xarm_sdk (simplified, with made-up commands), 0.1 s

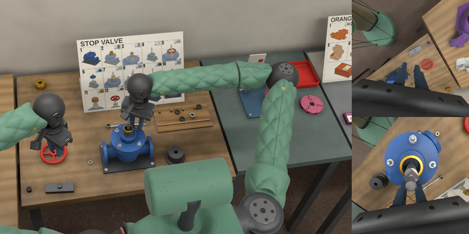R 611 -18 926, -6 4 -100, 56 83 0, 20. L 458 283 1093, 0 0 -100, 81 59 0, 20. Base. Camera -459 309 2437, 56 -25 -79, -29 -95 10
right.set_servo_cartesian([611.3, -18.1, 925.9, -179.9, -3.8, 145.9])
right.set_gripper_position(155)
left.set_servo_cartesian([457.7, 283.1, 1093.1, -179.7, 0.1, 125.8])
left.set_gripper_position(155)
base.move(0.0, 0.0, 0.0)

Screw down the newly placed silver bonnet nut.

right.set_servo_cartesian([612.5, -16.8, 926.6, -179.9, -3.8, 173.4])
left.set_servo_cartesian([457.5, 282.9, 1093.5, -179.7, 0.1, 125.8])
